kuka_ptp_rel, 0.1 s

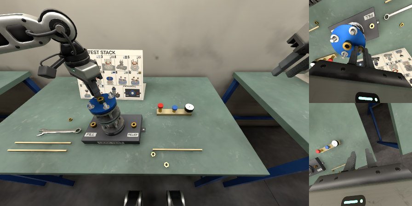R joints 117 78 -87 108 95 -104 -138, 401 -390 1125, 25 -5 -97, -20 -98 0, 29. L joints 108 53 -98 108 -78 92 -159, 421 224 1024, 0 0 -100, 56 83 0, 16. Torso joints 407. Base. Head 0 46. Camera 121 0 1281, 70 0 -72, 0 -100 0

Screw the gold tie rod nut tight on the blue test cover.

L: PTP_REL {A1 -0.03, A2 0.01, A3 0.03, A4 0.03, A5 -0.04, A6 -0.03, A7 -0.27}
L: GRIP(31.4)
